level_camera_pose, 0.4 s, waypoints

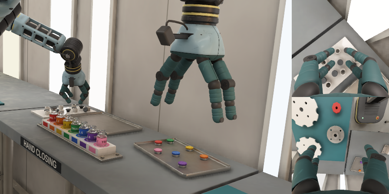R 85 118 597, 0 100 0, -70 0 71, 112, tips 19 -66 131, 19 66 131, -19 66 131, -19 -66 131. L -255 277 1383, 0 87 50, 100 1 0, 27, tips 19 22 131, 19 -21 131, -19 -22 131, -19 22 131. Base. Camera 332, 1 18 98, 100 -7 0
R521530399500600500430500571112t500500500i500500500m500500500r500500500 L436569596500587550600501500027t500500500i500500500m500500500r500500500 B500500500

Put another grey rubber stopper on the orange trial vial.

L436575596500587550600500499026t500499500m500501500
